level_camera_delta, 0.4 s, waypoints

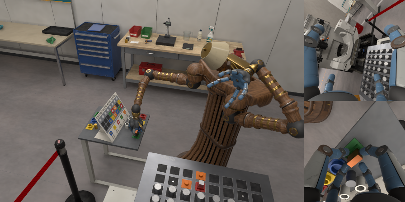R -98 1512 1491, 0 100 0, -97 0 24, 45, tips 0 -32 179, 34 0 179, 0 32 179, -34 0 179. L 426 690 1014, -78 28 -56, -52 22 83, 195, tips 0 110 179, 110 0 179, 0 -110 179, -110 0 179. Base. Camera 2346, 2 61 79, 100 -3 0

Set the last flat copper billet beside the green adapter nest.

R500499499500500500468t500517500i494500500m500486499r509500499 L500500500502500500500 B500500500
